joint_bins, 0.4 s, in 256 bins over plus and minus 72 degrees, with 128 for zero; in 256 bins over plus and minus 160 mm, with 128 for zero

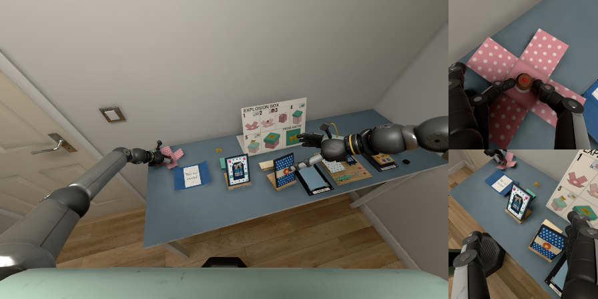R joints 79 88 -83 123 -44 15 160, 490 -272 347, 37 61 -70, 86 -51 1, 126, tips 0 -75 145, 23 74 147, 0 74 147, -23 74 147. L joints 41 36 -48 46 -37 -4 130, 709 349 21, 54 -28 -79, -49 -87 -3, 25, tips 0 24 145, 23 -88 140, 0 -20 146, -23 -89 140. Torso joints 925. Base. Head 0 50. Camera 132 0 797, 64 0 -77, 0 -100 0

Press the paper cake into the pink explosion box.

128 128 128 128 128 128 128 255 128 128 128 128 128 128 128 128 128 128 128 128 128 128 128 128 128 128 128 63 128 129 128 128 121 123 128 125 128 128 122 124 128 128 128 128 128 128
